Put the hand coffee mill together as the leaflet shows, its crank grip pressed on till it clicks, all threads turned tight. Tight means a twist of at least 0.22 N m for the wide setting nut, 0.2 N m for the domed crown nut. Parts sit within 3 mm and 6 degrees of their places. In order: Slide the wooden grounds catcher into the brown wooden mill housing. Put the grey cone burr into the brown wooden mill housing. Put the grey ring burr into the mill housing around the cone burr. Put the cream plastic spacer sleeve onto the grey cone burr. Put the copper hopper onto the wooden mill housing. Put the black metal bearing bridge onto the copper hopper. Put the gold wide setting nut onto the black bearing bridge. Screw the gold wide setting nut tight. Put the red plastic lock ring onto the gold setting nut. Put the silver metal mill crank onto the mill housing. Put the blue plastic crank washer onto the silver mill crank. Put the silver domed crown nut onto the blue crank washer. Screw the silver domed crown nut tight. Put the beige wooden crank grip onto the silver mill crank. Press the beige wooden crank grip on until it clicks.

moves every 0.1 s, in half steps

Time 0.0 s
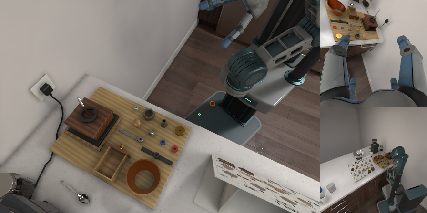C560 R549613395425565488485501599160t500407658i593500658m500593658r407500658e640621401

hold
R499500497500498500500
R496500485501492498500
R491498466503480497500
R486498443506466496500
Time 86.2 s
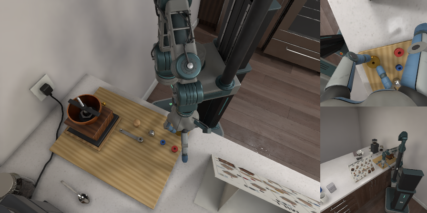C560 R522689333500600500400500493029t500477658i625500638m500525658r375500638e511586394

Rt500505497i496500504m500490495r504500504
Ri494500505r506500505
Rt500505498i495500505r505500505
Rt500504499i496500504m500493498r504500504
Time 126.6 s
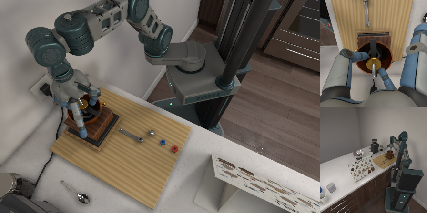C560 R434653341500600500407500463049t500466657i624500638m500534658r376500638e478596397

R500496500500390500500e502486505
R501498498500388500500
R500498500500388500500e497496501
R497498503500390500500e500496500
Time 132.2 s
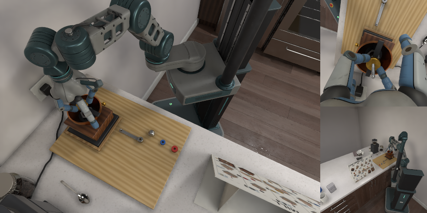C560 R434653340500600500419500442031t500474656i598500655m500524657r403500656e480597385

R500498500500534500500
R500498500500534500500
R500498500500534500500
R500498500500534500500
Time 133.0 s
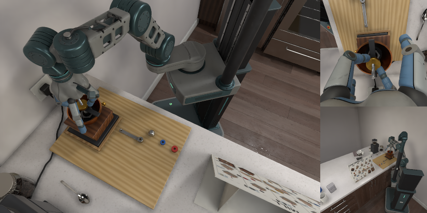C560 R434653340500600500402500478031t500474656i598500655m500524657r403500656e480597382

R500500500500498500500
hold
hold
hold
hold
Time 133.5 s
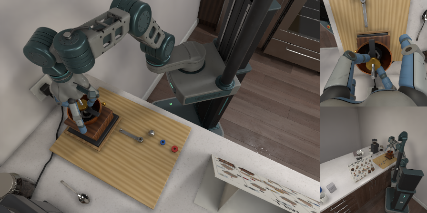C560 R434653340500600500403500476032t500474657i598500655m500525657r403500656e480597382

Rt500513495m500479489
Rt500504499m500494498
Rt500499500m500501500
Rt500497500m500503500
Rt500495500i502500499m500506500r498500499
Rt500491500i513500493m500510500r486500492
Rt500493500i515500492m500508500r485500491
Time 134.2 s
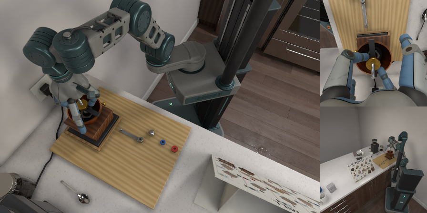C560 R434653340500600500403500477044t500468657i601500654m500531657r399500654e480597382

Rt500497500i518500489r485500491
Ri515500489r487500491
Ri511500491r489500492
Ri507500494r492500493
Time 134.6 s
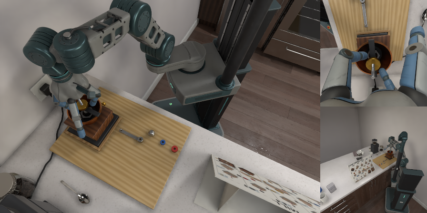C560 R434653340500600500403500477052t500465657i620500641m500536657r381500643e480597382

Rr495500495
hold
hold
Re498500510
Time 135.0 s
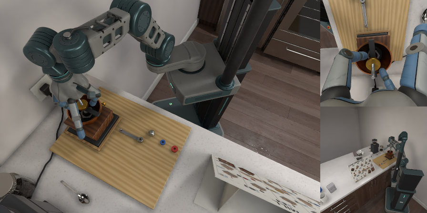C560 R434653340500600500403500477052t500465657i624500638m500536657r376500639e480597382

Re497500523
Re494500533
Re494500533
Re494500534
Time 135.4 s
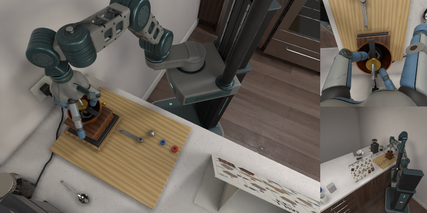C560 R434654340500600501403500477052t500465657i624500638m500536657r376500639e479597388

Re493500536
R499496502
Re492502527
Re490504528
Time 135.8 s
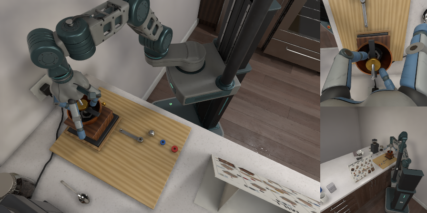C560 R434654340500600501403500477052t500465657i624500638m500536657r376500639e479597393

R499490502t500504500m500495500
R498474499
R499466497t500504500m500495500
R498466499t500501500m500497499e530472482
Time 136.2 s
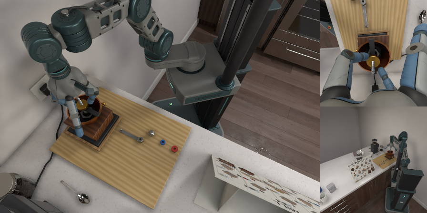C560 R434649340500600500403500477043t500469657i624500638m500531657r376500639e480594394

R499468502t500507498i498500502m500488496r502500502e536476477
R504468500t500502500i500500499m500496499r500500499e526486481
R516462498499502502500t500506498i498500502m500490497r502500502e520492494
R531448494496504505500t500498501i501500499m500505502r499500499
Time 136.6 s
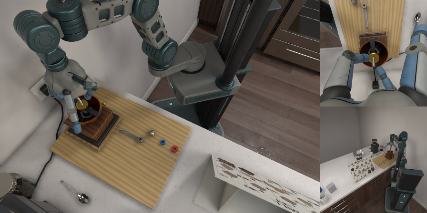C560 R436641340499600499402499478030t500474656i623500639m500523655r377500640e485590391

R545454487493504506500
R549480482491504505500
R546504485492504503500r499500499
R545510487492504503500e507496538
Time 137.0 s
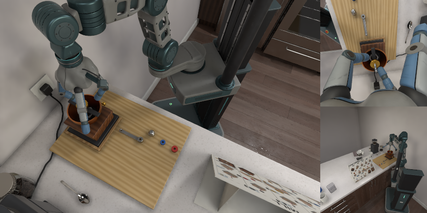C560 R446637336495600493402494481039t500471657i624500639m500529657r376500639e493588395

R545512487492504503500e485502548
R538514493492504503500e476510550
R534514493493504501500e476514544
R535512489493504501500e488514536
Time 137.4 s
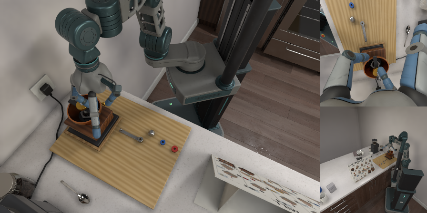C560 R454641334493599489402491485039t500471657i624500638m500529657r376500638e490589404

R535512489491504500500
R533514488491502500500
R541522487489504500500
R563536480485506500500
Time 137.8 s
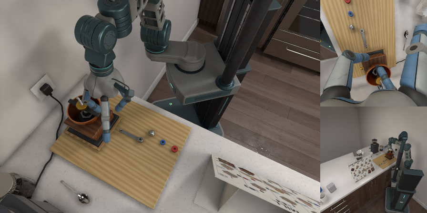C560 R462646331491598482401489489039t500471657i624500638m500529657r376500638e490590410

R585548476479508497500
R592554475476508496500
R592556475477508492500
R591556472476506490500
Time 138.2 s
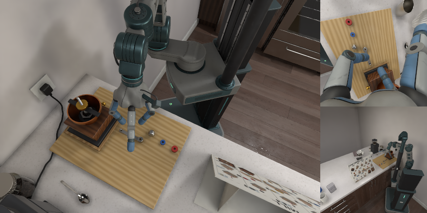C560 R481657325492594468400491497039t500471657i624500638m500529657r376500638e495589417

R591556472477506488500
R590556474478506486500
R585556476482506486500
R572552479497504488500
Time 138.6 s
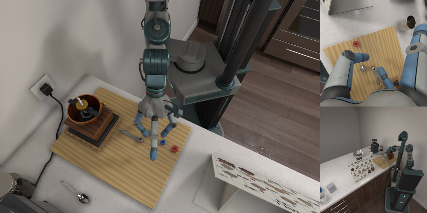C560 R499669320498590456400499502039t500471657i624500638m500529657r376500638e499589418

R559546480513502490500
R546540479527500494500
R539538482536500498500
R538538484539500502500e514530408
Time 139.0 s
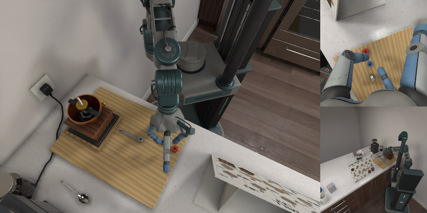C560 R509677316501597475400502503039t500471657i624500638m500529657r376500638e500592404

R538538484539500502500e517538407
R537538486537500501500e517538401
R530532487531500503500
R518518493517498501500
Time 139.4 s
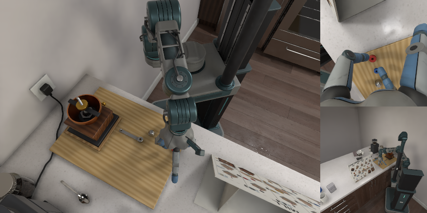C560 R516684314500600498400500504039t500471657i624500638m500529657r376500638e504599384

hold
R498500504500500500500
hold
hold
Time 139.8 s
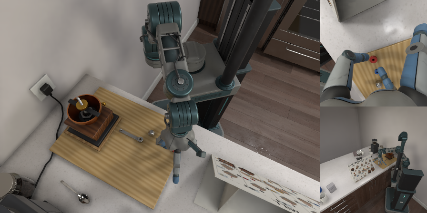C560 R517685314500600500400500503039t500471657i624500638m500529657r376500638e504600382

R500518500
R500532500
R500526500
hold
